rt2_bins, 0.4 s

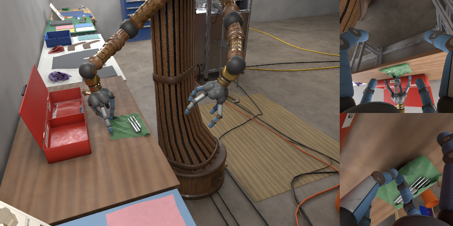R -193 -647 903, 12 17 -98, 72 66 20, 0, tips 0 -8 181, 116 0 177, 1 5 181, -115 0 177. L 271 -496 972, -49 -15 -86, 79 -50 -36, 160, tips 0 89 179, 90 0 179, 0 -90 179, -90 0 179. Base. Camera 654 -1505 1599, -42 75 -51, 88 47 -3

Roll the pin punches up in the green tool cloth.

0 127 127 130 141 123 173 255 128 128 128 128 128 128 128 128 128 128 128 128 128 128 128 128 128 128 47 128 128 128 128 128 128 128 128 128 128 128 128 128 128 128
